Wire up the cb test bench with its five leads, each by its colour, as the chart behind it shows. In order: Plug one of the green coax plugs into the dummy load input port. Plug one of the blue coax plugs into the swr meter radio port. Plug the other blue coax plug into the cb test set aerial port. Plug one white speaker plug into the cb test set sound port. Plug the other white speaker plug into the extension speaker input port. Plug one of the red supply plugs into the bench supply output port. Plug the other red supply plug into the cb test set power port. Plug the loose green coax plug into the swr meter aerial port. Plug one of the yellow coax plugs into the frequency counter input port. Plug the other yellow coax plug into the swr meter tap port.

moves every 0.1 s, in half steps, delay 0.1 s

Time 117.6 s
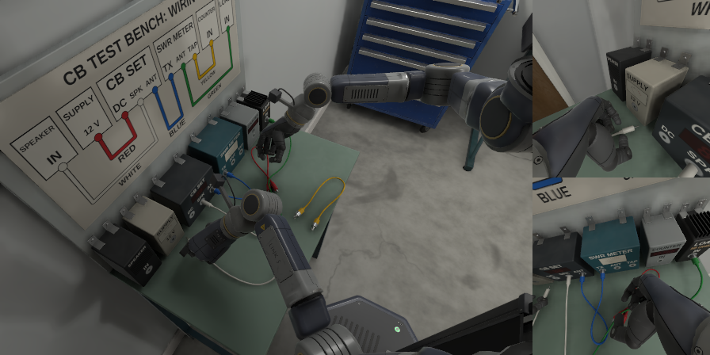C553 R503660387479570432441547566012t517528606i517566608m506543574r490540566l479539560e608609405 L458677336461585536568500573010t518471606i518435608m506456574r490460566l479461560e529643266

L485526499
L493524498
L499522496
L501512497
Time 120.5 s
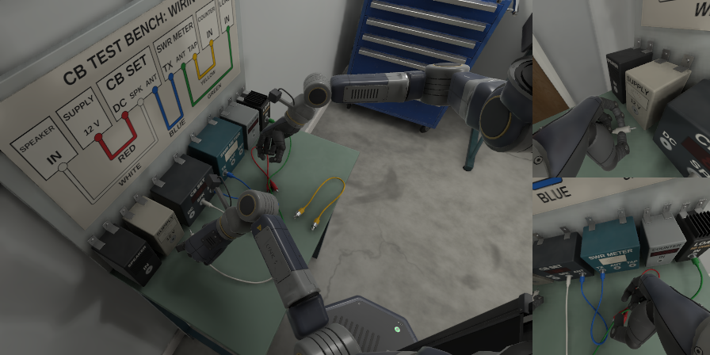C553 R502661387479570432441547566012t517528606i517566608m506543574r490540566l479539560e608609405 L457676334461585536567500574000t517465606i523445607m506455563r490458556l478459552e529643266

L497490480500490489500
L496488467502484482500
L497490458502480478500
L497494454503478475500t504488493
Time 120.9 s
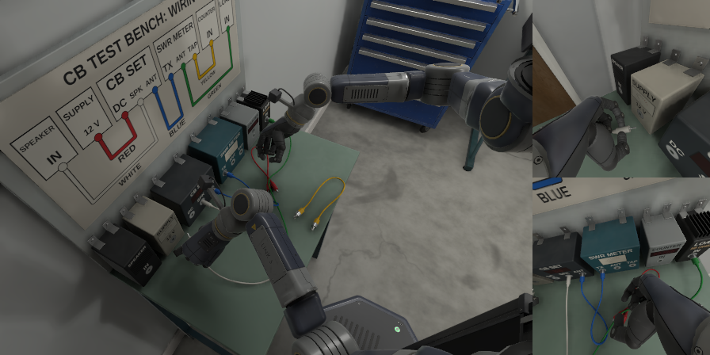C553 R502661387479570432441547566012t517528606i517566608m506543574r490540566l479539560e608609405 L456674331465587534562494578000t517465606i523445607m506455563r490457556l478458551e528643267

L497496452505478474500
L496496450505478474500
L493498449507480474500
L490502450509480473500
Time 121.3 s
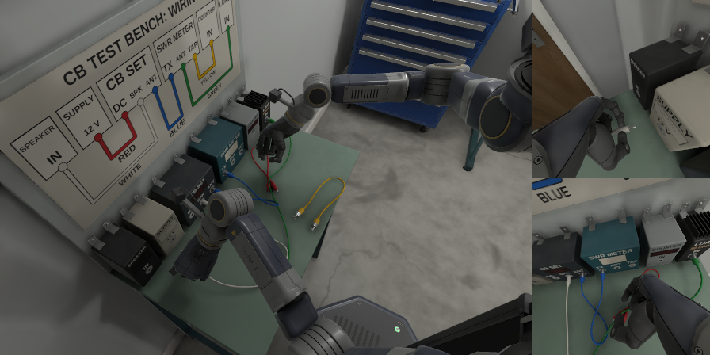C553 R502661387479570432441547566012t517528606i517566608m506543574r490540566l479539560e608609405 L456674321477592532546481587000t518465606i523445607m506455563r489457556l478458551e526642267

L484504453509480473500
L478506459510480475500
L473508468511482479500
L470510477509488484500
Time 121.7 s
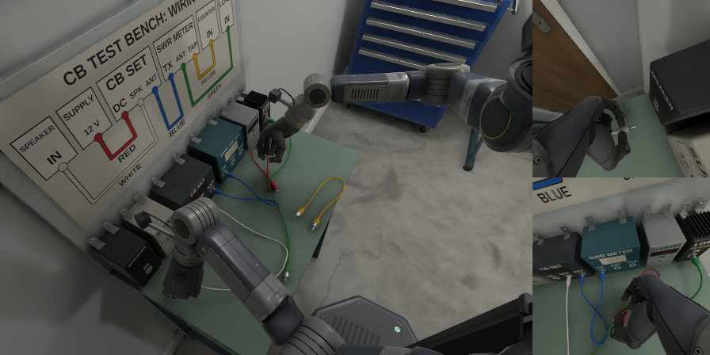C553 R502660387479570432441547566012t517528606i517566608m506543574r490540566l479539560e608609405 L453675311490593536527467591000t518465606i523445607m506455563r489457556l478458551e522640268

L472508487506492489500t504488493
L483502494
hold
L501498497500500500500
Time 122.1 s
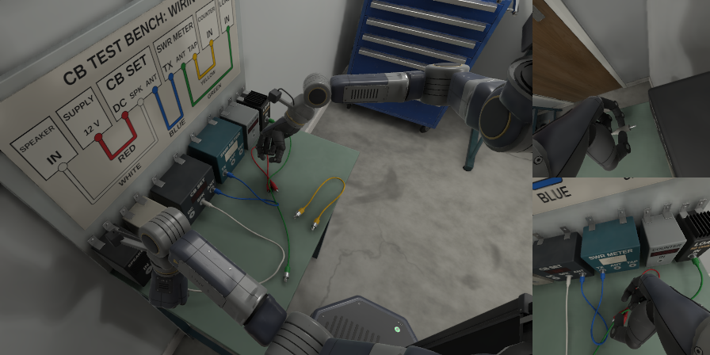C553 R502661387479570432441547566012t517528606i517566608m506543574r490540566l479539560e608609405 L447677308496591541518461590000t519465606i523445608m506455563r489457556l478458551e517637269

hold
hold
L505498496500510494500
L510498492497522486500
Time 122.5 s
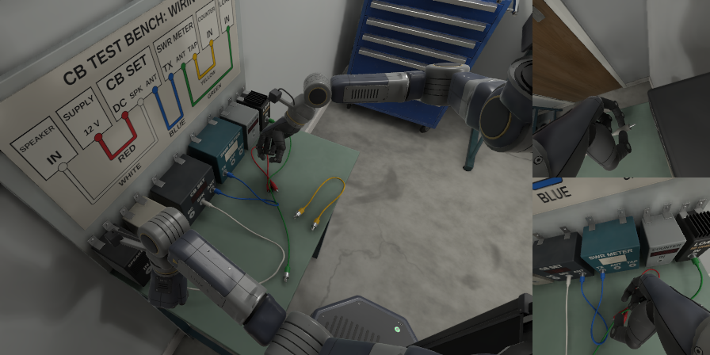C553 R503660387479570432441547566012t517528606i517566608m506543574r490540566l479539560e608609405 L447676308496591541518461590000t520465606i523445608m506455563r489457556l478458551e517637269

L511496489496526484500
L510496492499522485500
L507498495499512492500
L503498497499504496500
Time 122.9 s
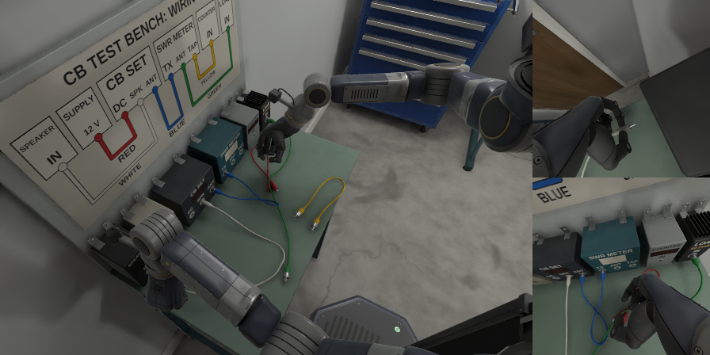C553 R502661387479570432441547566012t517528606i517566608m506543574r490540566l479539560e608609405 L450676307512592538528460587000t520465606i523445608m506455563r489457556l478458551e515636268

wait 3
L501500497
hold
L501502497
hold
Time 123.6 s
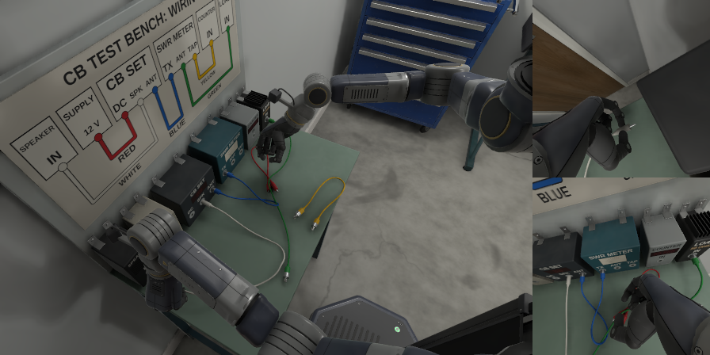C553 R502660387479570432441547566012t517528606i517566608m506543574r490540566l479539560e608609405 L450676307514592537529460587000t520465606i523445608m506455563r489457556l478458551e515635269

hold
hold
L506500498498498507500
L508502499495496515500
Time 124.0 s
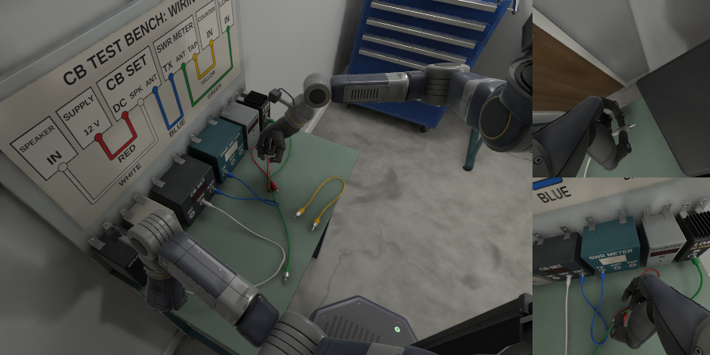C553 R502661387479570432441547566012t517528606i517566608m506543574r490540566l479539560e608609405 L450676307514592537529460587000t520465606i523445608m506455563r489457556l478458551e515635269

L509502501491496523500
L509504501489494528500
L506506504488494530500
L502506506487494533500
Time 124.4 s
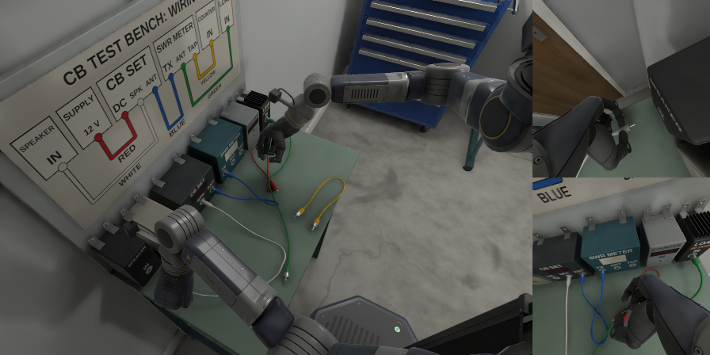C553 R503660387479570432441547566012t517528606i517566608m506543574r490540566l479539560e608609405 L451677307496595531532472591000t520465606i523445608m506455563r489457556l478458551e520639267

L502506506487494533500
L502508506489496532500t503489494i498511492
L500510506489498532500e512508491
L500512506490498530500
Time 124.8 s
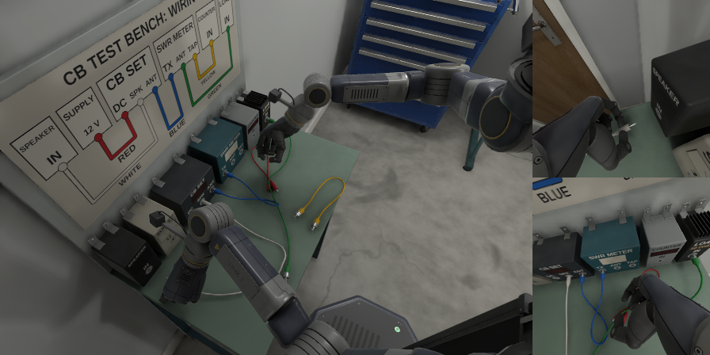C553 R502661387479570432441547566012t517528606i517566608m506543574r490540566l479539560e608609405 L450679309472594521533489594000t521465606i521445608m506455563r489457556l478458551e525642266

L501510504491500523500i500510494
L503508501495502515500
L501504497499500509500t500489495i501509495
hold
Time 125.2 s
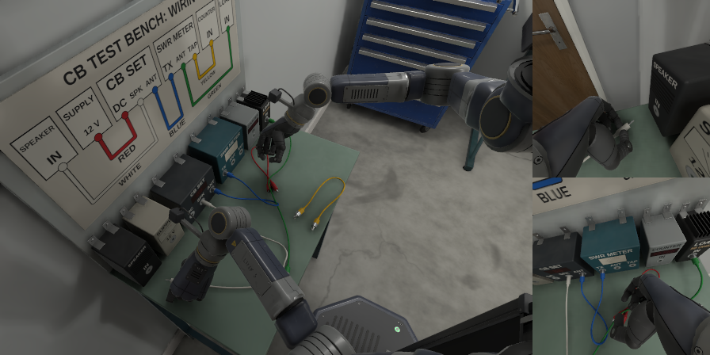C553 R502661387479570432441547566012t517528606i517566608m506543574r490540566l479539560e608609405 L450681310458589516534499594000t522464605i519445608m506455563r489457556l478458551e527643265

L501500497500500500500
hold
hold
L499504498
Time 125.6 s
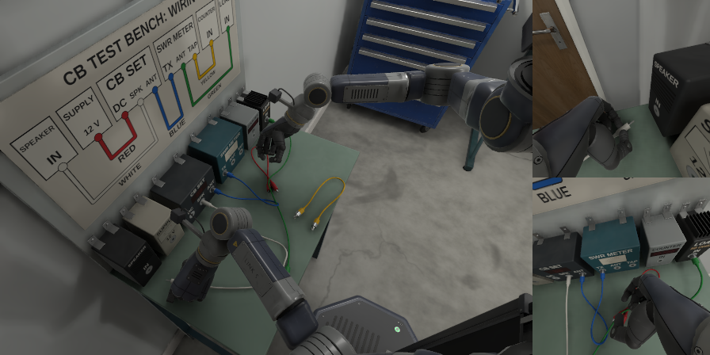C553 R502661387479570432441547566012t517528606i517566608m506543574r490540566l479539560e608609405 L450681310457589516534500594000t522464606i519445608m506455563r489457556l478458551e527643265

L499512498t500492496i502507495
L501516497t500497499i501503499
L501514497t500501500i500499500
L501508497t500502500i499498500
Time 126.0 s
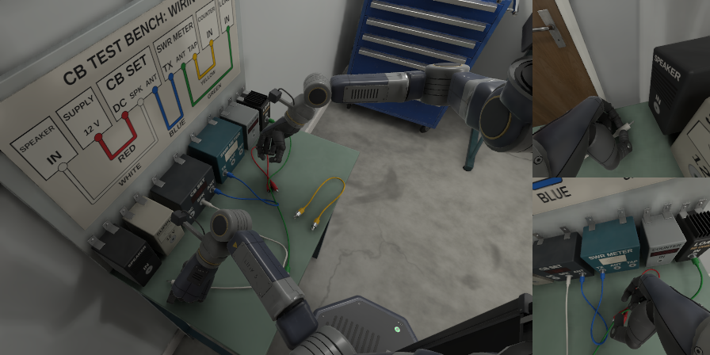C553 R502661387479570432441547566012t517528606i517566608m506543574r490540566l479539560e608609405 L449684310457589516534500594000t522464606i519444608m506455563r489457556l478458551e527643265

Lt500504501i499497500
Lt500504501i499495500
Lt500504501i499495501
L507504495t500501499
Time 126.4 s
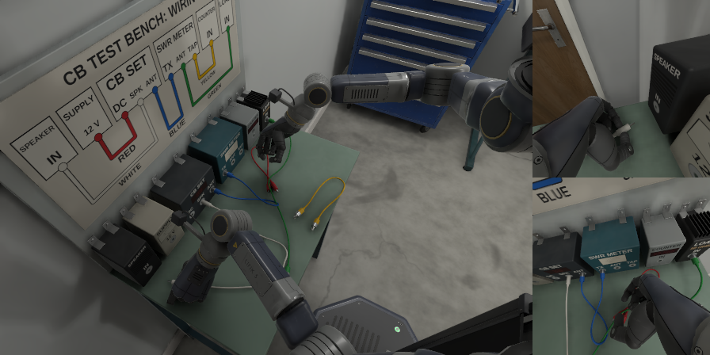C553 R503661387479570432441547566012t517528606i517566608m506543574r490540566l479539560e608609405 L449684310457589516534500594005t522469607i519442606m506455563r489457556l478458551e527643265

L510502492t500499499i499495502
hold
L504504494i499496502
hold
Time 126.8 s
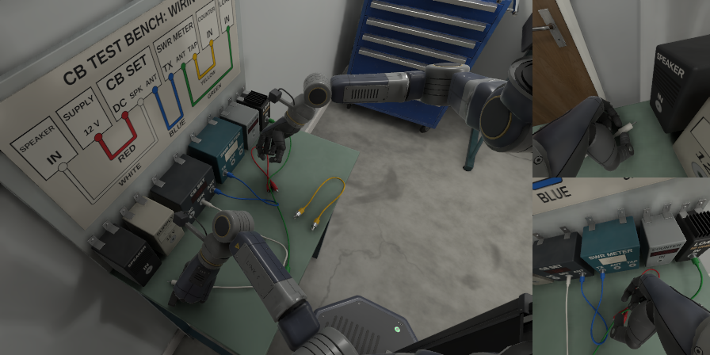C553 R503660387479570432441547566012t517528606i517566608m506543574r490540566l479539560e608609405 L450684309457589516534500594007t522468606i518439607m506455563r489457556l478458551e528644264

Li499497503
Lt496496501i500501502m500501512r501503511l501503509
Lt495495501i500504501
Li500504500r500502509
Lt499497500i501505500m500500503
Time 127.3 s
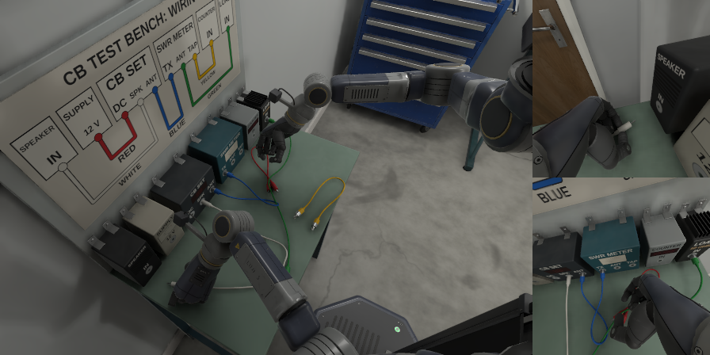C553 R503660387479570432441547566012t517528606i517566608m506543574r490540566l479539560e608609405 L450684309457589516534500594002t518465607i518441608m506457573r490460565l479461559e528644264

Lt500498498i501504498
Lt501489493i503512493m500500497r500500497l500500498
Lt502480486i504519486l501500497
Lt502479486i503520485m500500497r500500497
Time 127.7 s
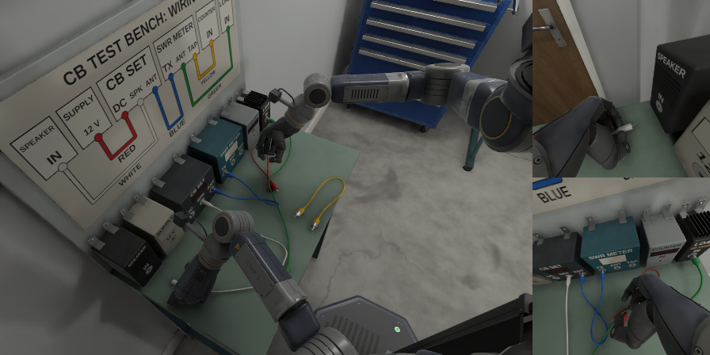C553 R502661387479570432441547566012t517528606i517566608m506543574r490540566l479539560e608609405 L451684309457589516534500594000t518464605i522443607m506456573r490460565l478461559e528644264

Lt503477485i501522484m500500497r500500497l501499497
Lm500500497r500500497
Lm500500497l500500498
Li505521485m500500497r500500497l500500498
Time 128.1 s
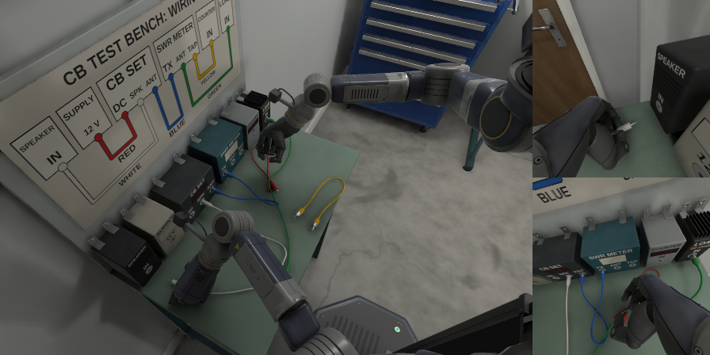C553 R503660387479570432441547566012t517528606i517566608m506543574r490540566l479539560e608609405 L450684309457589516534500594000t518463605i519444607m506456569r490460561l479460555e528644264

hold
Lm500500497r500499497l500499498
hold
Lm500500497r500499498l500499498
L503502497
